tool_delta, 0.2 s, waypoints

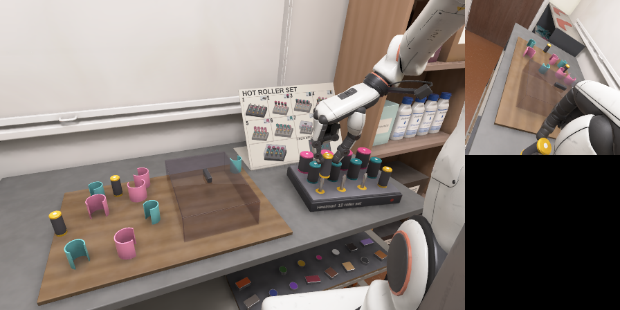R 261 346 637, -2 100 0, -100 -2 0, 8, tips 19 48 176, 23 90 178, 9 64 89, -15 61 79, -31 59 72. Base. Camera 540, 1 47 88, 100 -2 0

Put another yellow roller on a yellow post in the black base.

R469437501502500507492t500511497i501488497m500500500r500500500l501500500 B500500500
